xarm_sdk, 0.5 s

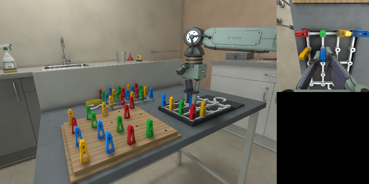R 706 -62 75, 0 0 -100, 92 39 0, 12. Camera 146 228 281, 96 -11 -27, -13 -99 -4
arm.set_servo_cartesian([705.7, -62.5, 74.9, -179.9, 0.0, 112.7])
arm.set_gripper_position(86)

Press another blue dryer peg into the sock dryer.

arm.set_servo_cartesian([706.0, -62.7, 58.5, -180.0, 0.0, 112.7])
arm.set_gripper_position(44)
